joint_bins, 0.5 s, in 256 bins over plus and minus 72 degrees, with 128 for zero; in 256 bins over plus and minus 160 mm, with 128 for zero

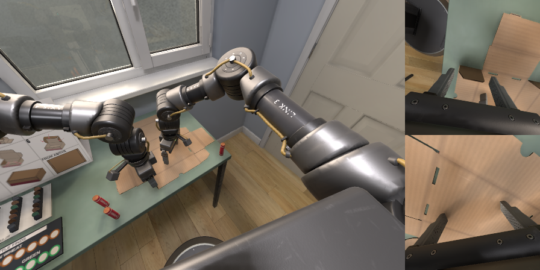R joints 97 0 -122 81 -53 9 116, 558 -16 816, 7 11 -99, -84 54 0, 109. L joints 100 12 -109 114 -69 1 118, 432 82 867, 1 -2 -100, 96 29 0, 72. Torso joints 691. Base. Camera 121 -26 1385, 64 -21 -74, -32 -95 0

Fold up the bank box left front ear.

128 128 128 128 128 128 128 255 133 129 123 116 133 136 115 166 128 128 128 128
